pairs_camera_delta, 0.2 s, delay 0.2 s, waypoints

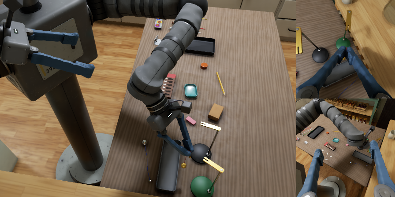R -161 -106 595, 80 7 60, 42 65 -63, 124. L 118 158 769, 51 80 32, -65 60 -46, 0. Camera 885, 0 -62 -79

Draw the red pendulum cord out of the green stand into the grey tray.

R: position x=+0 y=+0 z=+0 | L: position x=-16 y=+7 z=+2 rotation rx=-0.3 ry=+0.3 rz=+0.0 grip=+1
